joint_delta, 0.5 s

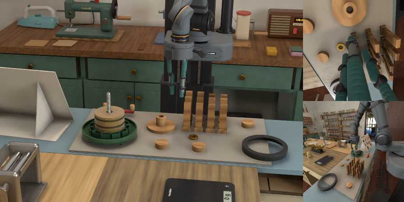R joints -20 33 15 131 -10 40 37, 472 -8 173, 1 0 -100, -87 -49 -1, 34. Torso joints 855. Camera 2239 97 894, -91 -11 -40, -12 99 1

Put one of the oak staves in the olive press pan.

R465503535526525430545498
